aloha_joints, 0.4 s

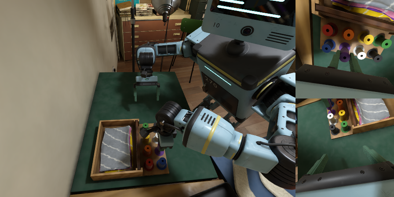R joints 95 49 -56 120 83 -75 -5, 491 -128 101, 20 53 -83, 93 -36 0, 110. L joints 131 29 -100 93 97 -83 42, 546 125 72, 0 0 -100, -37 -93 0, 29. Torso joints 321. Base. Camera 760 344 643, -36 -61 -70, -89 45 6
[2.289, 0.498, -1.754, 1.622, 1.693, -1.451, 0.727, 0.26, 1.660, 0.858, -0.986, 2.099, 1.449, -1.304, -0.079, 1.00, 0.321, 0.000, 0.000, 0.000]

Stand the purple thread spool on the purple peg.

[2.282, 0.497, -1.756, 1.619, 1.687, -1.446, 0.725, 0.00, 1.660, 0.858, -0.986, 2.099, 1.449, -1.304, -0.079, 1.00, 0.321, 0.000, 0.000, 0.000]
